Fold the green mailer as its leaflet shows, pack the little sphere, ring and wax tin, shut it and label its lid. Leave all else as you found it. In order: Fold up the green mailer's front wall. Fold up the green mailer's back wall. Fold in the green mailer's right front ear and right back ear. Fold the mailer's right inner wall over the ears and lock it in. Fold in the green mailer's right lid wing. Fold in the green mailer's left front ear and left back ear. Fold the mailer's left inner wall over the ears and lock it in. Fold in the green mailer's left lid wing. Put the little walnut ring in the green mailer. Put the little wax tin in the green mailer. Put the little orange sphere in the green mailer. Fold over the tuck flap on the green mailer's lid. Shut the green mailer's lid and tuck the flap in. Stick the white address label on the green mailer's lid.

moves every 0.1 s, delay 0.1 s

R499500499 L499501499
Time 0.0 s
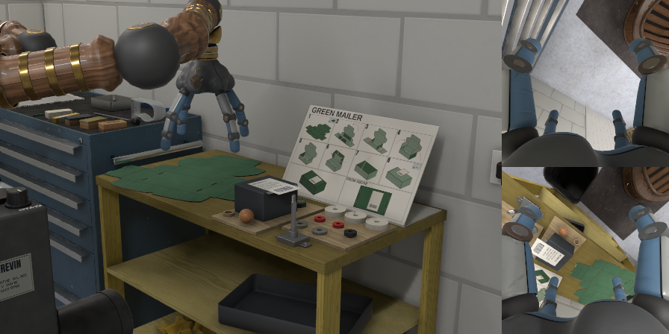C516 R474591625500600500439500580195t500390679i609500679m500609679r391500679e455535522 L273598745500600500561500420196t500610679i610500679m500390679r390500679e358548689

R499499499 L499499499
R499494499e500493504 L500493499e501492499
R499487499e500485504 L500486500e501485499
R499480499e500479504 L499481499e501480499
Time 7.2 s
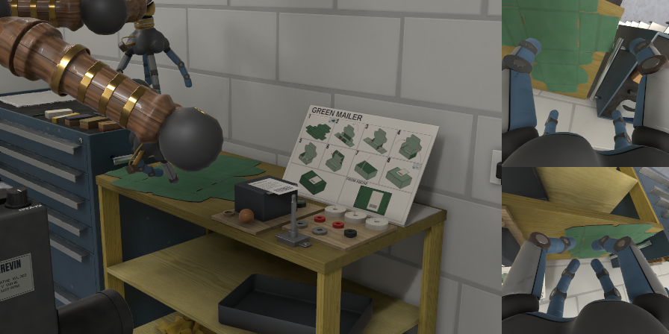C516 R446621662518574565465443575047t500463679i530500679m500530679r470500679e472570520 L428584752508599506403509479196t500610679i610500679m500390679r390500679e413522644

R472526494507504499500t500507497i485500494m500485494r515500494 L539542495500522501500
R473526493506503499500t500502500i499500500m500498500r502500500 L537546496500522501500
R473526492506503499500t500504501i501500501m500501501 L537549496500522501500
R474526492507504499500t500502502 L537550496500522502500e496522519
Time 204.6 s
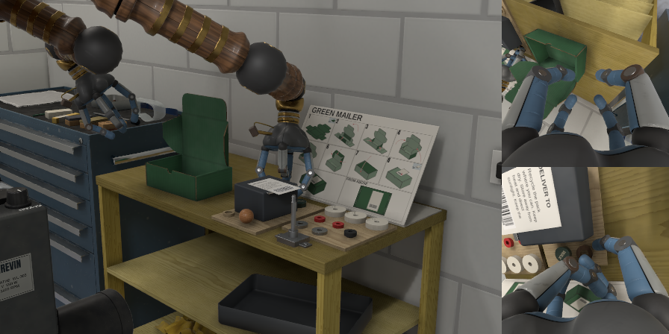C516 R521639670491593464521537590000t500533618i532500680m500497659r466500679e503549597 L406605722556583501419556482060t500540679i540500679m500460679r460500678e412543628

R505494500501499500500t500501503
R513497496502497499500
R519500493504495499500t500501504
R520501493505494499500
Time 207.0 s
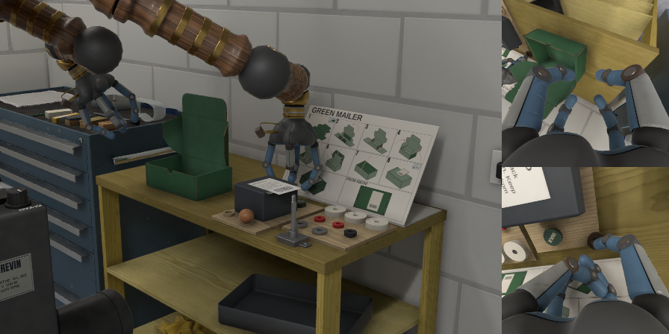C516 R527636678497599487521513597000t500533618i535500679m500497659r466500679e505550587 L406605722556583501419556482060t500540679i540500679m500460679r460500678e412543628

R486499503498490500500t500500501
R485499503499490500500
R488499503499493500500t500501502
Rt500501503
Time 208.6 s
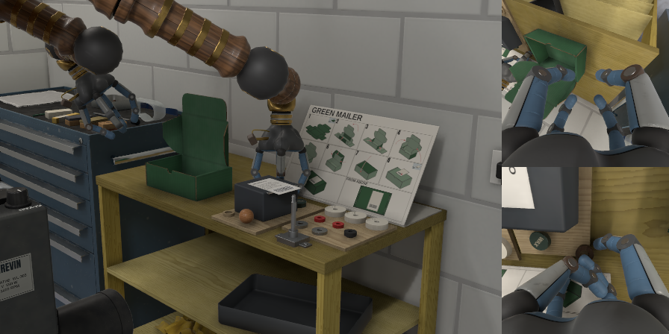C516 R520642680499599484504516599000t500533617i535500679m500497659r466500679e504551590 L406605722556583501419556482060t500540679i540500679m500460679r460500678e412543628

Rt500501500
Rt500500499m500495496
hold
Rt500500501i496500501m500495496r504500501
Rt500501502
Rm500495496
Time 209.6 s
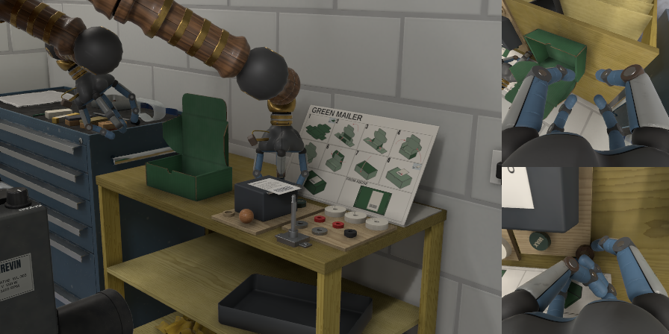C516 R520642680499599484504516599000t500533618i529500680m500497659r472500680e504551590 L406605722556583501419556482060t500540679i540500679m500460679r460500678e412543628

Rt500500499i496500500m500495496r504500500
Ri496500500r504501500
Rt500500501
Rt500501502i496500500m500495497r504501500
Rm500495497r505501499
Rt500501503i495501499r507501498
Rt500501504i493501498r509501496
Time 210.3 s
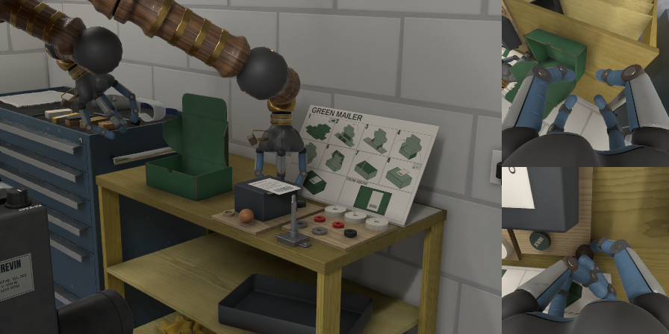C516 R520642680499599484504516599000t500533617i527500682m500496659r474500682e504551590 L406605722556583501419556482060t500540679i540500679m500460679r460500678e412543628

hold
hold
R498500500
R498498500t500500499i491499496r509499496
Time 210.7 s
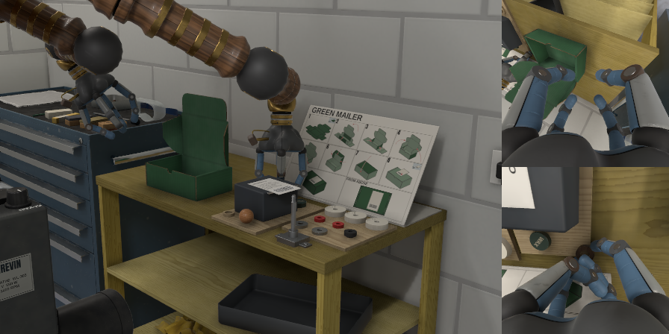C516 R520642680499599484504516599000t500533618i526500682m500497659r474501681e504551590 L406605722556583501419556482060t500540679i540500679m500460679r460500678e412543628

R499496500t500500501m500495496r509498496
R499494499r509497496
R499492499t500501502i491499496m500495496
R499494500t500501503i491500496
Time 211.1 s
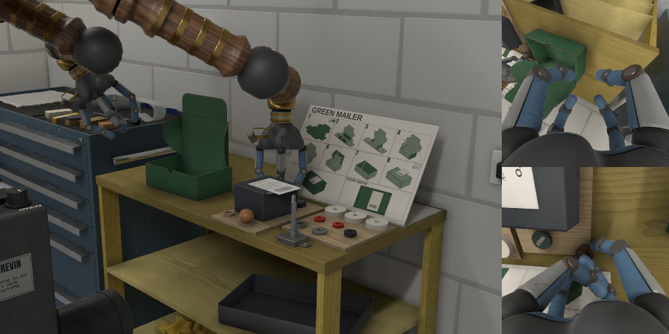C516 R520640680499599484504516599000t500533617i526499682m500496658r474499681e504551590 L406605722556583501419556482060t500540679i540500679m500460679r460500678e412543628

R499497500t500501504r509501496
hold
hold
hold
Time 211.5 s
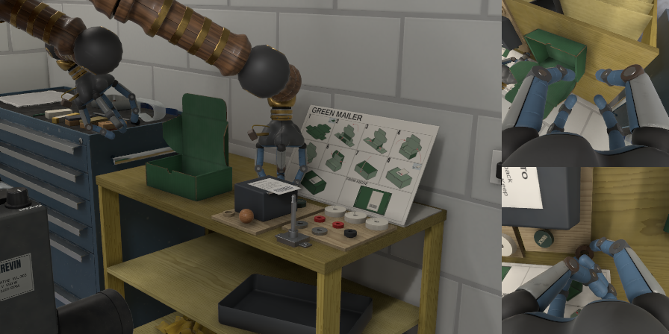C516 R520639680499599484504516599000t500533618i526499682m500497659r474499681e505550590 L406605722556583501419556482060t500540679i540500679m500460679r460500678e412543628

R499477503
R499456507500501499500e510479503
R496457507501501499500e510479503
R489470504502500500500
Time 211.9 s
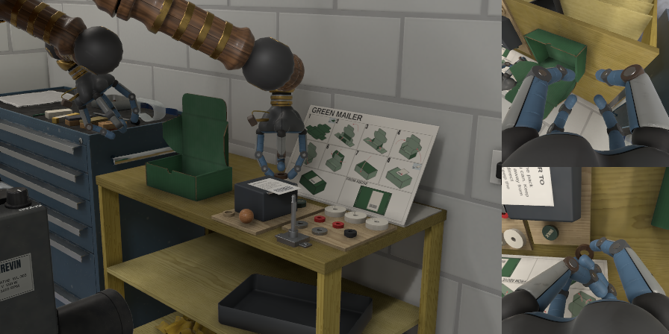C516 R520627682500599485505515599000t500534618i526499682m500497659r474499681e507546590 L406605722556583501419556482060t500540679i540500679m500460679r460500678e412543628

R477480496505500500500
R466485488507500499500
R464490485508500499500
R467493487508500500500e496510471
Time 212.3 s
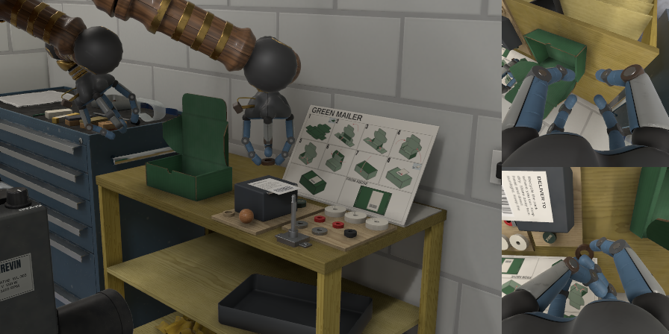C516 R510618679501600493504507600000t500533618i526499682m500497659r474499681e508546582 L406605722556583501419556482060t500540679i540500679m500460679r460500678e412543628

R469495488507500500500e495509474
R469496488507500500500e493510476
R469497489507500500500
R469497490507501500500
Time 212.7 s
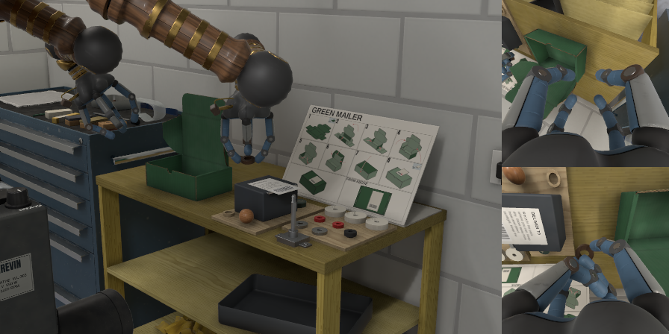C516 R497616674502600505505495600000t500534618i526499682m500497659r474499681e505551569 L406605722556583501419556482060t500540679i540500679m500460679r460500678e412543628

R468497489507500500500
R468497489507500499500
R463498492508500499500
R459498498509500499500
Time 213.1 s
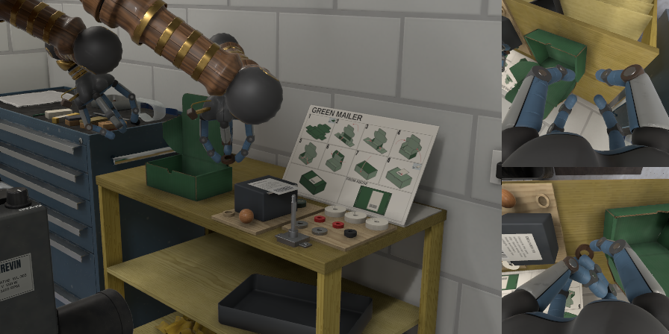C516 R483614670504599516505484599000t500533618i526499682m500497659r474499681e499557558 L406605722556583501419556482060t500540679i540500679m500460679r460500678e412543628

R463500510507500499500e492512504
R470502521504501498500e498509521
R476504525
R479505524501500499500
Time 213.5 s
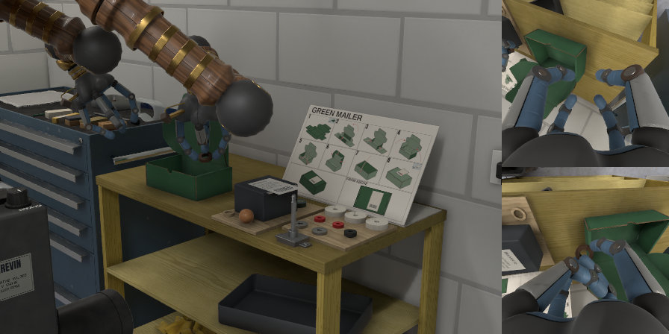C516 R468614676506597525505474597000t500533618i526499682m500497659r474499681e495564559 L406605722556583501419556482060t500540679i540500679m500460679r460500678e412543628

R481505522501500499500
R480505522501501499500
R477509527502502499500
R476515531503502500500
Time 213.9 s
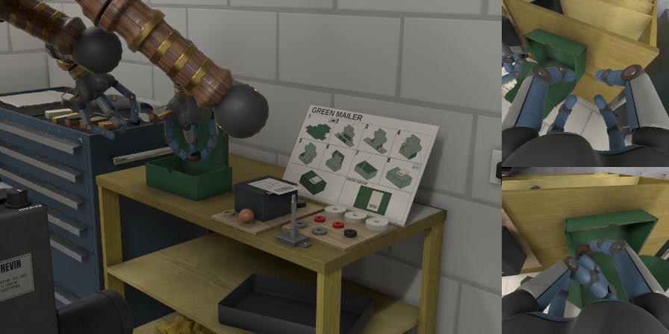C516 R460617687507596526506474596000t500534617i526499682m500497659r474499681e493567572 L406605722556583501419556482060t500540679i540500679m500460679r460500678e412543628

R485524526503504501500e489512519
R498533519504507502500e487513503
R506537515504507503500e487514495
R509535513503505504500e489512497
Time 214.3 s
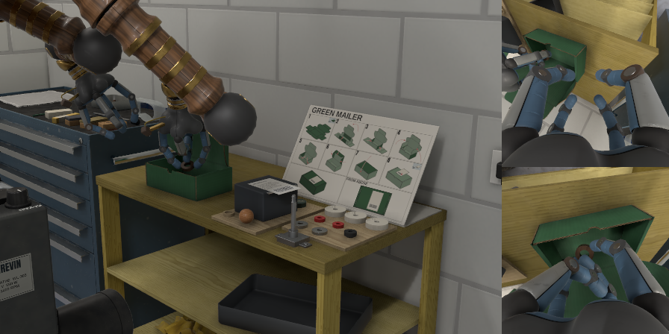C516 R456628698507595529514470594000t500533618i526499682m500497659r474499681e488573580 L406605722556583501419556482060t500540679i540500679m500460679r460500678e412543628

R507530511499503503500e494506507
R504523509495501502500
R501516508491500501500
R500511506489500501500
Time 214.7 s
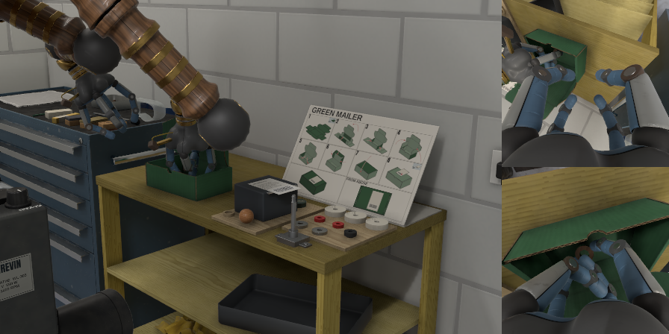C516 R459640702504597525519475595000t500534618i526499682m500497659r474499681e484577583 L406605722556583501419556482060t500540679i540500679m500460679r460500678e412543628

R499505503492500501500
R499501501497500500500
R499501499t500500501i493500497m500495497
Rt500500499
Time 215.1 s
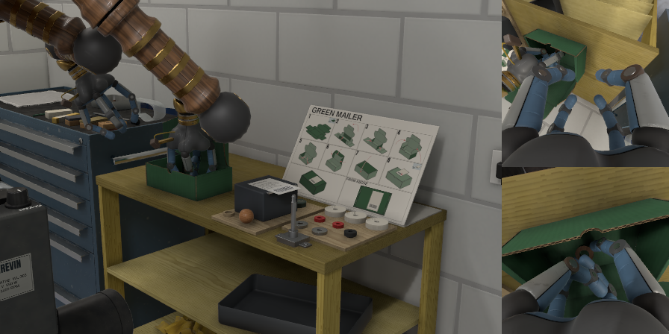C516 R459642703503599515519484597000t500533618i526499682m500497659r474499681e485575592 L406605722556583501419556482060t500540679i540500679m500460679r460500678e412543628

Ri503500500r497500500
Rt500500501i504499500m500495496r496500500
Rt500501502m500495496
Ri504499500r496500500
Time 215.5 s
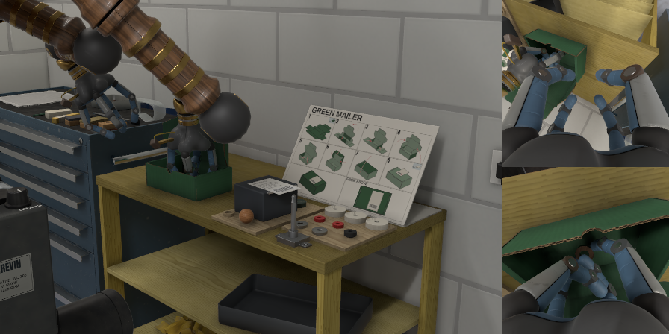C516 R459642703503599515519484597000t500533617i528499681m500496659r472499681e485575592 L406605722556583501419556482060t500540679i540500679m500460679r460500678e412543628

Rt500501503i504499501r497500501
Rt500501504i503500502r499500501
Ri499500501r502500501
Rt500501500i496501500r504500500
Ri496501500m500495497
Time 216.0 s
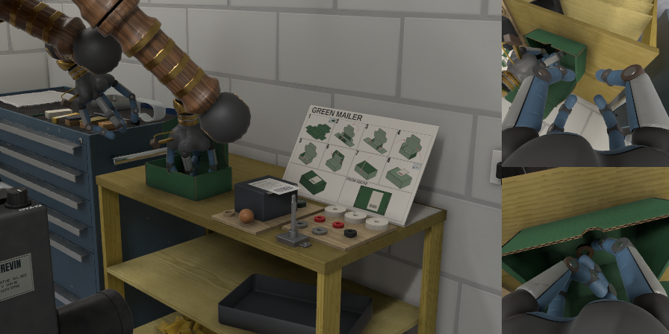C516 R459642703503599516519484597000t500533618i530499682m500497659r470499682e485575592 L406605722556583501419556482060t500540679i540500679m500460679r460500678e412543628

Ri496501500r504500499
Rt500500501
Ri499500499r501500499
Rt500501502i502500499m500495496r500499499
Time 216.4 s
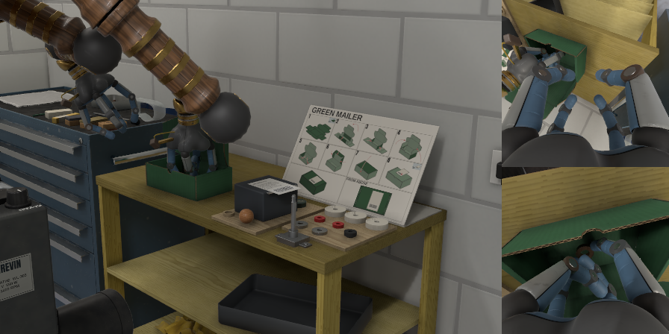C516 R459642703503599516519484597000t500533617i527500682m500497659r473499682e485575592 L406605722556583501419556482060t500540679i540500679m500460679r460500678e412543628

Rt500501503i504499500m500495496r499499499
Rt500501504i504498500r498499500
R499498500i504498501r497500501
R498495499t500501500i504498501r499500500
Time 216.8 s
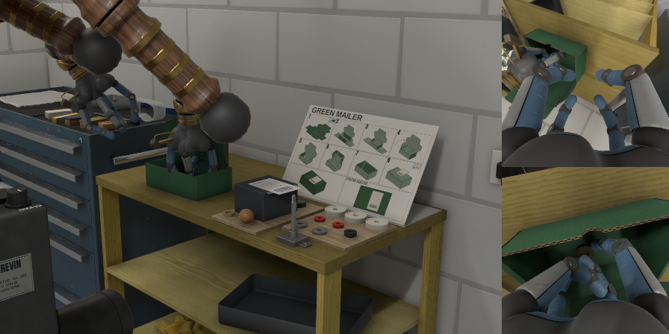C516 R459642703503599515519484597000t500533618i529499681m500497659r472499681e485575592 L406605722556583501419556482060t500540679i540500679m500460679r460500678e412543628

R498491497504500499500t500500499i502500500m500495497r499501500
R498487494508500498500t500499500i502501499r497501500
R496482489511500498500t500500501i502502500r496501500
R493476485511499497500i502501499m500495496e503501468
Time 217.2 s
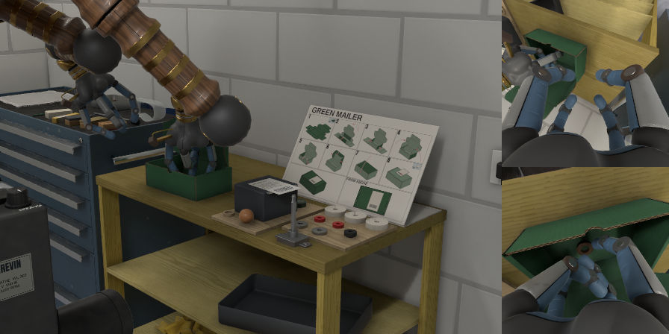C516 R459637702505597523518476595000t500532617i532499681m500496659r469499681e485576587 L406605722556583501419556482060t500540679i540500679m500460679r460500678e412543628

R489464481505495495500t500502502i501501499m500495496r497500499e512490485
R488456480497491495500t500502503e519480503
R500464477495493497500t500501504i499500499r499500499e519480499
R515477472496496499500t500501505i499500499r501500499e517482481
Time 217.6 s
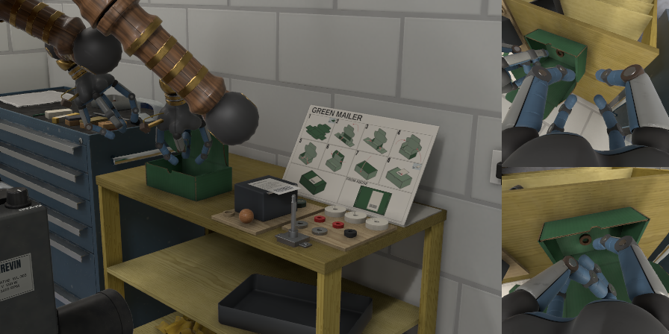C516 R455621693508595529509470595000t500534617i533500680m500497659r466500680e489573579 L406605722556583501419556482060t500540679i540500679m500460679r460500678e412543628

R529485461497497501500t500501504i499500499m500495497
R537488452497498502500t500500501r501500499
R538493453496499503500t500500499
R537497461494501503500
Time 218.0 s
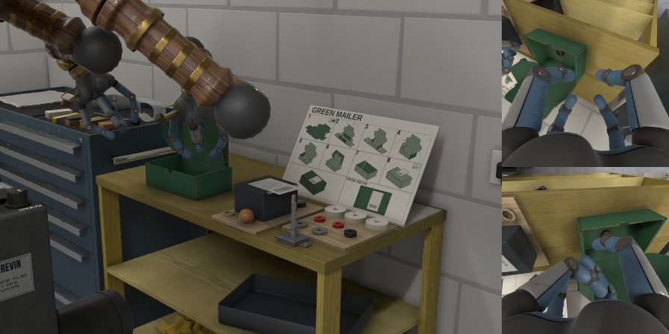C516 R468614676506596526506474596000t500533618i532500679m500498660r468500679e494566563 L406605722556583501419556483060t500540679i540500679m500460679r460500678e412543628

R544500473490504504500t500500501
R554501484486507505500t500501502m500495496e518477505
R562501493482510506500m500495496e524473524
R566501498480512506500t500501503e526471538
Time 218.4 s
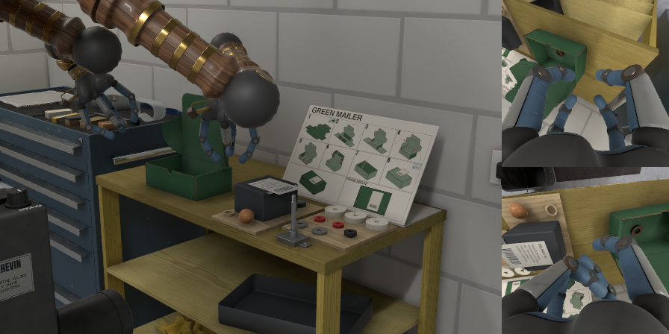C516 R490614664501599510514490598000t500533617i532500679m500496659r468500679e498558553 L406605722556583501419556482060t500540679i540500679m500460679r460500678e412543628

R563501501481513505500t500501504e523472544
R557501504482512504500e522467546
R552501505483511503500t500501500e521460549
R548501505485510503500t500500499e516462549
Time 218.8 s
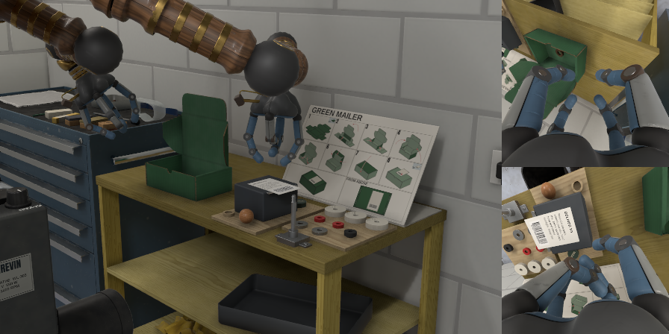C516 R516615664491598482531520593000t500533618i532500679m500497659r468500679e508546571 L406605722556583501419556482060t500540679i540500679m500460679r460500678e412543628

R542502504487509502500t500499500e511465547
R531504502491506501500t500500501e506475537
R518510499495503500500
R505532494498501499500t500502503m500495497
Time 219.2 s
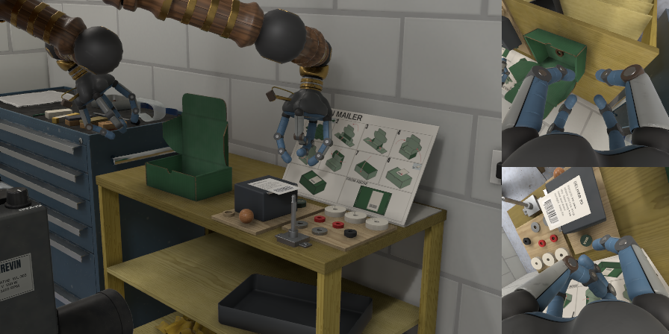C516 R533616666483593467540537584000t500532617i532500679m500496658r468500679e513532590 L406605722556583501419556482060t500540679i540500679m500460679r460500678e412543628

R497549492
R495537494t500501504
hold
Rt500501504
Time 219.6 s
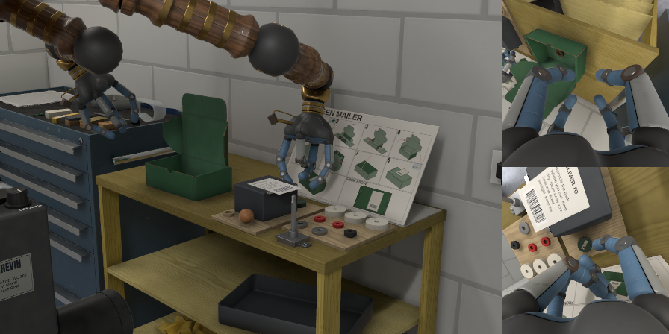C516 R533631663483593466541538583000t500533618i532500679m500497659r468500679e510539592 L406605722556583501419556482060t500540679i540500679m500460679r460500678e412543628

R498500500t500501500
R498502499m500493495
R497512494e499502500
R496521490t500501501e498506498
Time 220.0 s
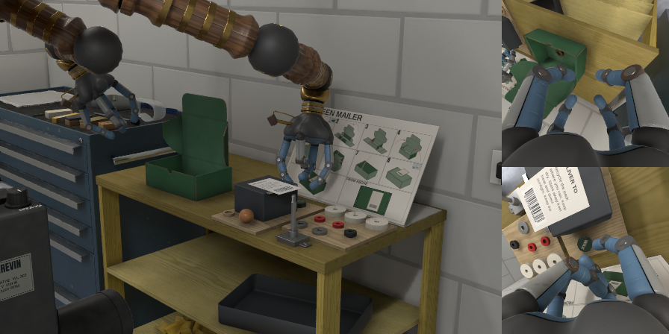C516 R533631663484593466541537583000t500533618i532500679m500497659r468500679e510539592 L406605722556583501419556482060t500540679i540500679m500460679r460500678e412543628

R495522491t500501502
R496516494t500501503
R497511496
R498507498t500501505
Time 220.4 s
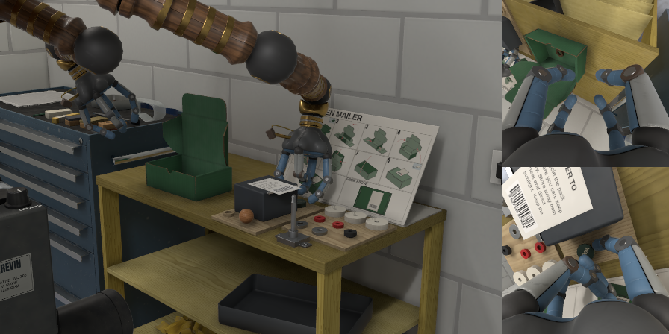C516 R532640660484593466541537583000t500533617i532500679m500497659r468500679e508543590 L406605722556583501419556482060t500540679i540500679m500460679r460500678e412543628

R498504499t500501504
Rt500500501
Rt500500499
Rt500501500i501501500
Rt500501501r505501500
Rt500501502i495501501m500493495
Rt500501503
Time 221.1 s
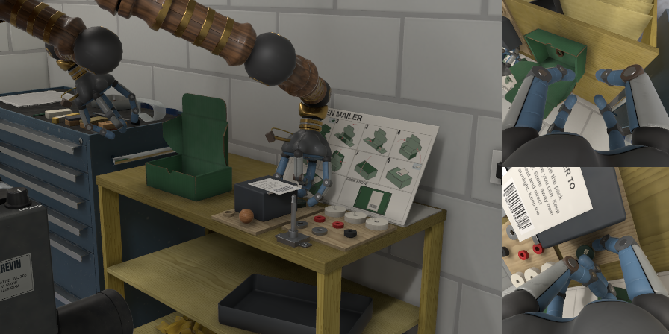C516 R532641659484593466541537583000t500533617i532500679m500496659r468500679e508544590 L406605722556583501419556482060t500540679i540500679m500460679r460500678e412543628

Rr505501500
Rt500502504i497501499r505500500
Rt500501504r505500500
Rt500501501r505499500
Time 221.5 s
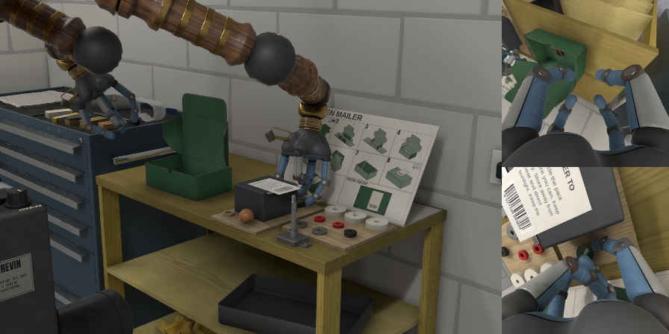C516 R531641660484593467541537583000t500533618i529500680m500496659r474501679e508544590 L406605722556583501419556482060t500540679i540500679m500460679r460500678e412543628

Rt500501500m500493495r505499500
Rr505499500
Rt500501501r505499500
Rt500501502r506499499
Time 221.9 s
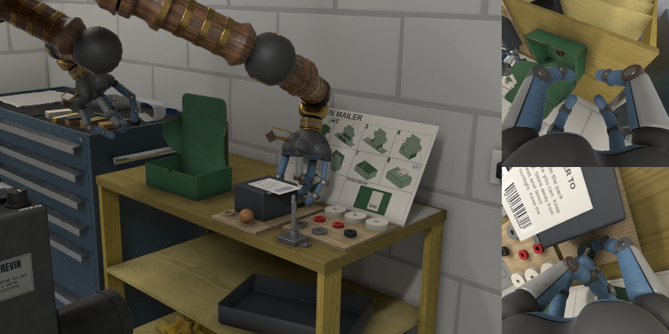C516 R532641659484593467541537583000t500533618i530500680m499497659r477500680e508544590 L406605722556583501419556482060t500540679i540500679m500460679r460500678e412543628

Rt500501503r508499497
Rr508499496
Rt500501505r507499497
Rt500501504r506500497
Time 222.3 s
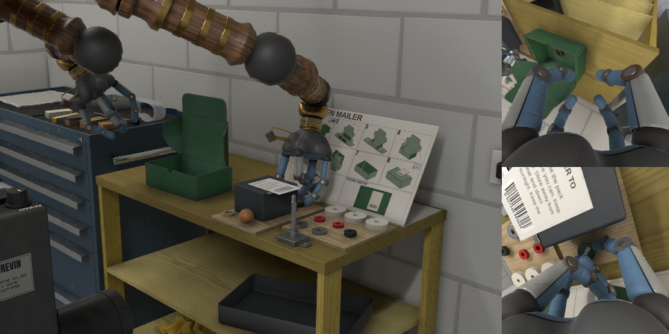C516 R532641659484593466541537583000t500533617i531500680m499497659r479499680e508544590 L406605722556583501419556482060t500540679i540500679m500460679r460500678e412543628

Rt500501500r505501497
Rr504501498
R498501499r503502498
R498500499t500501501r504502497
R499498500t500501502
R499496501
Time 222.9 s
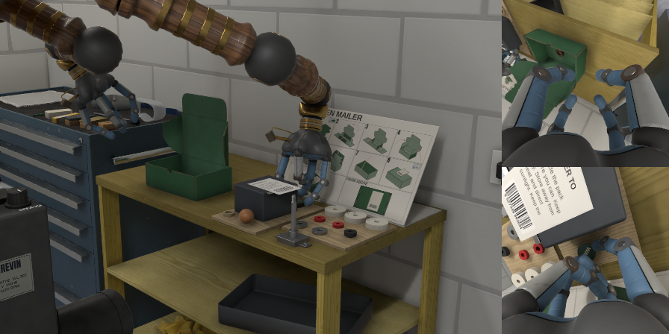C516 R532641659484593466541537583000t500533617i530501680m499497659r478500680e508544590 L406605722556583501419556482060t500540679i540500679m500460679r460500678e412543628

R499494501t500501504r503499499
R500493501r504497499
Rr506496499
Rt500500501i497500499r507497498
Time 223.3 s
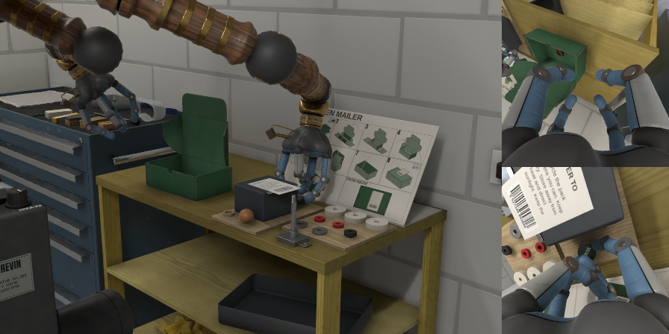C516 R532639660484593466541537583000t500533618i531501680m499497659r478500680e508543590 L406605722556583501419556482060t500540679i540500679m500460679r460500678e412543628

Rt500501500r508499497
Rr508502496
R499498500
R500493502
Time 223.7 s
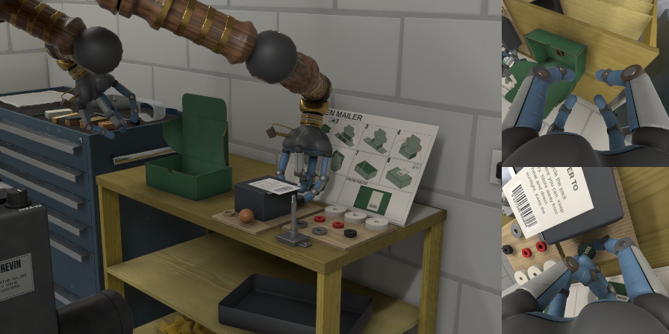C516 R532638660484593466541537583000t500533618i532501681m499497659r480497680e508543590 L406605722556583501419556482060t500540679i540500679m500460679r460500678e412543628

R501486505
R501479507e505486507
R500472509
R498462511
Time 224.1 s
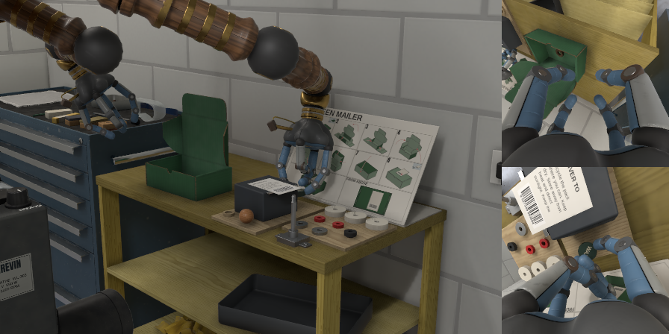C516 R533633662484593466541537583000t500533617i533501681m499497659r481499679e510539591 L406605722556583501419556482060t500540679i540500679m500460679r460500678e412543628

R496455513
R486466510502499499500e506484498
R477482506505497498500
R472493500507496498500
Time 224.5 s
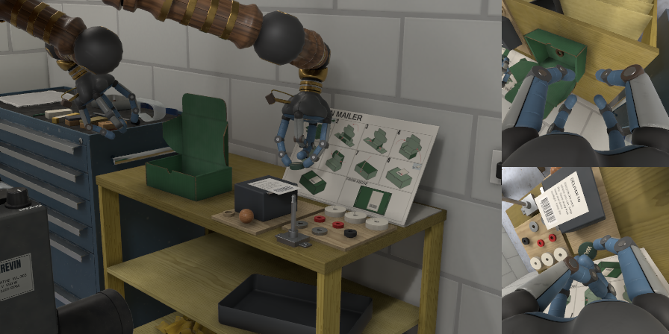C516 R531616667485594468541535584000t500533618i533501681m499497659r481499679e512532590 L406605722556583501419556482060t500540679i540500679m500460679r460500678e412543628

R470497496508496497500
R469499494509496497500
R468500494510496497500
R461499495512494496500e496509468
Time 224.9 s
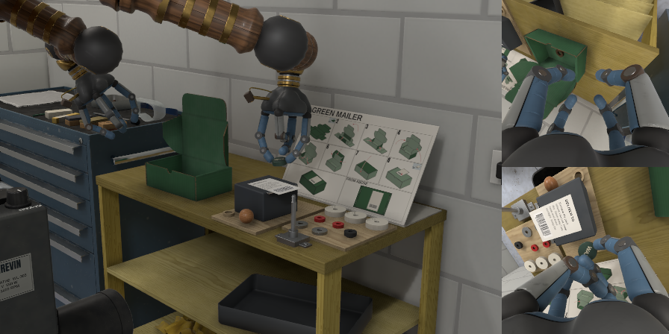C516 R519614666492597479537523590000t500533617i533501681m499497659r481499679e512535578 L406605722556583501419556482060t500540679i540500679m500460679r460500678e412543628

R453499497513492496500e494511467
R458500497512492497500e493511473
R467500498510493498500
R472500498508494498500
